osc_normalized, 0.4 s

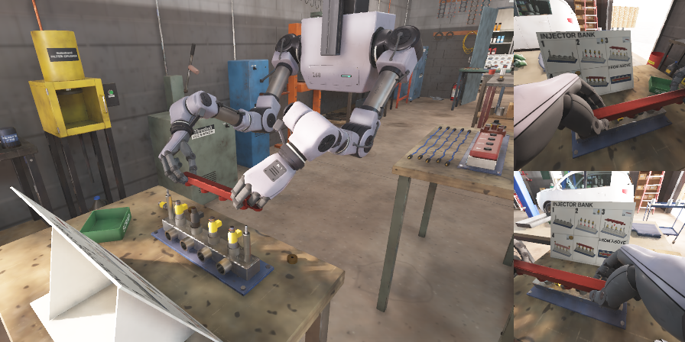R 688 -86 176, -2 58 -81, 100 3 0, 17, tips 15 30 124, 22 62 125, 5 62 125, -11 40 58, -27 38 54. L 680 122 176, 3 -58 -81, -100 -5 0, 17, tips 15 -31 124, 22 -63 125, 5 -63 125, -12 -41 58, -27 -38 54. Base. Camera 1101 565 495, -67 -63 -38, -68 74 -3

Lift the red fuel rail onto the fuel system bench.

[-0.313, -0.014, -0.356, 0.000, 0.000, 0.000, 0.96, 0.000, 0.000, 0.000, 0.000, 0.000, 0.000, 0.000, 0.000, 0.000, 0.000, 0.000, 0.000, -0.001, 0.005, -0.010, -0.306, -0.013, -0.355, 0.000, 0.000, 0.000, 0.95, 0.000, 0.000, 0.000, 0.000, 0.000, 0.000, 0.000, 0.000, 0.000, -0.001, -0.006, -0.003, -0.001, -0.005, -0.010, 0.000, 0.000, 0.000]
